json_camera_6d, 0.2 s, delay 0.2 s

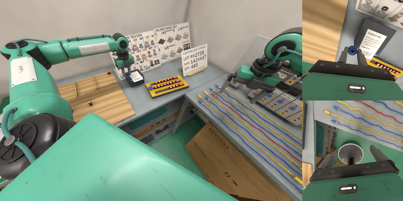R 373 -23 439, 0 63 78, 87 38 -31, 110. L -167 -182 700, -1 64 77, 78 -48 41, 30. Base. Head 29 51. Camera 559, 0 -63 -78
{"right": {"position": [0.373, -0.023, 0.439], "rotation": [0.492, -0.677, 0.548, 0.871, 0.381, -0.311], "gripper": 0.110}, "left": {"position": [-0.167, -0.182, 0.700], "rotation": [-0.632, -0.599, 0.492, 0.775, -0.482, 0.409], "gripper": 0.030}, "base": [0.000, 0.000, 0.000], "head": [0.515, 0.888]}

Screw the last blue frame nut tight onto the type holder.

{"right": {"position": [0.373, -0.023, 0.439], "rotation": [0.492, -0.677, 0.547, 0.871, 0.382, -0.310], "gripper": 0.110}, "left": {"position": [-0.051, -0.195, 0.710], "rotation": [-0.836, -0.425, 0.347, 0.549, -0.640, 0.538], "gripper": 0.000}, "base": [0.000, 0.000, 0.000], "head": [0.514, 0.888]}
